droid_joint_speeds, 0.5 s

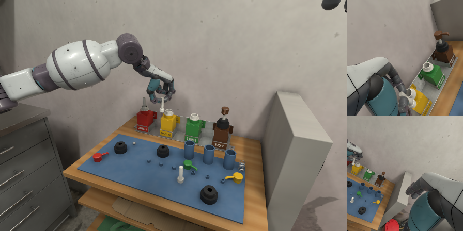R joints 131 70 -52 122 -88 108 -130, 520 -330 509, 0 0 -100, 100 0 0, 119, tips 21 -14 152, 30 130 154, 6 130 155. L joints 99 34 -61 88 58 -73 25, 883 98 174, 2 -1 -100, -92 39 -3, 0, tips 24 -43 133, 27 -70 135, 9 -55 79. Torso joints 450. Camera 255 -270 472, 80 40 -44, 46 -89 2

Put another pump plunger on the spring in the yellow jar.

[0.00, 0.00, 0.00, 0.00, 0.00, 0.00, 0.00, 0.00, 0.000, 0.000, 0.000, 0.000, 0.000, 0.000, 0.000, 0.000, 0.000, 0.04, -0.11, -0.03, -0.23, 0.01, 0.08, -0.11, 1.00, 0.000, 0.000, 0.000, 0.000, 0.000, 0.000, 0.000, 0.000, 0.000, 0.000]
